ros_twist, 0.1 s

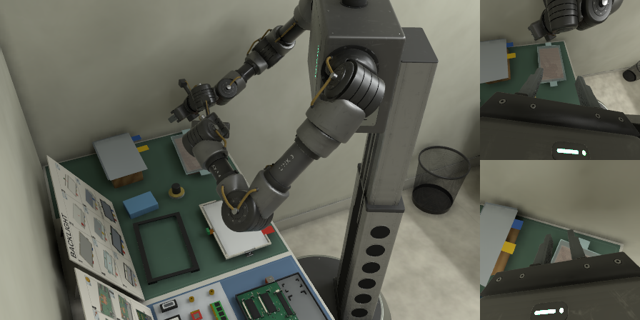R 586 -322 122, 58 -41 -71, -58 -82 0, 30. L 432 -66 263, 14 -78 -60, -99 -9 -11, 63. Base. Camera 275 1217 1244, 4 -76 -65, -100 -4 -1

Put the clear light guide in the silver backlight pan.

right_twist: {linear: {x: 0.000, y: 0.000, z: 0.000}, angular: {x: 0.00, y: 0.00, z: 0.00}}
right_gripper: {position: 0.030}
left_twist: {linear: {x: 0.025, y: -0.053, z: -0.240}, angular: {x: 0.35, y: 0.19, z: 0.41}}
left_gripper: {position: 0.060}
cmd_vel: {linear: {x: 0.000, y: 0.000}, angular: {z: 0.00}}
